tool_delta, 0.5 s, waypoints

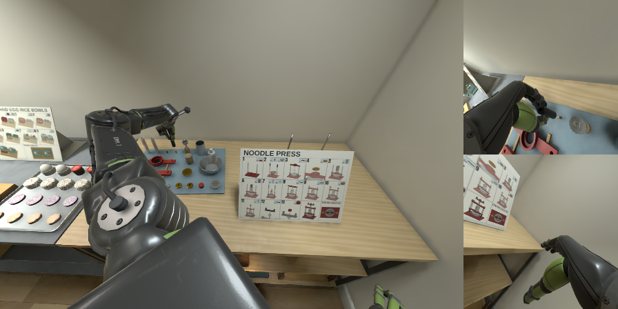R 357 571 27, 46 81 36, 64 -58 50, 96, tips 15 -12 123, 21 106 124, 4 106 125, -13 107 122, -28 104 102. L -338 521 702, 0 100 0, 72 0 -70, 12, tips 14 -34 124, 23 -61 125, 6 -61 125, -10 -43 56, -22 -42 51. Base. Head 51 43. Camera 643, 0 68 74, 100 0 0

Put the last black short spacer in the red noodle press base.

R500500500t500500500i500500500r500500500 L500500420500500500488t502485495i499509497m500505498r500501500l501501501 B500500500 E499500
